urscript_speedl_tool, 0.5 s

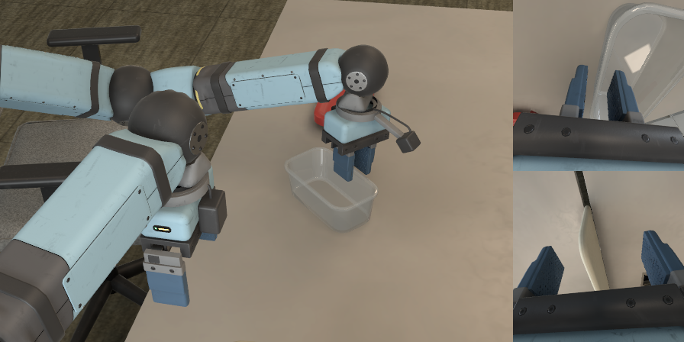R -109 639 685, 0 100 0, 24 0 97, 94. L 113 836 1101, -7 100 -5, -83 -9 -55, 27. Camera 898, -3 61 80, 100 5 0

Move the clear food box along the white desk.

speedl(in_tool([0.000, 0.000, 0.000, 0.00, 0.00, 0.00]), a=5) # right
rq_move(0) # right
speedl(in_tool([0.000, -0.001, 0.017, 0.00, 0.00, 0.00]), a=5) # left
rq_move(186) # left
